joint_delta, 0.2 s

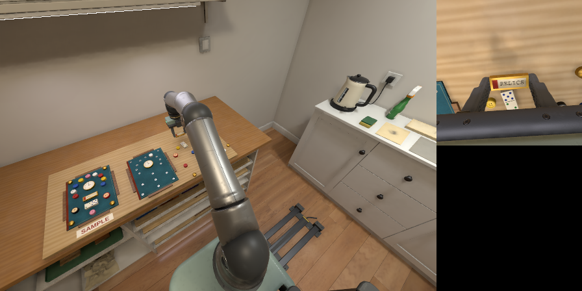R joints 12 60 8 54 -8 67 -2, 724 -103 65, 0 0 -100, -5 -100 0, 57. Torso joints 486. Base. Camera 0 105 699, 58 -39 -72, -56 -83 0

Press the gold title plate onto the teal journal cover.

R481430519638485437551490
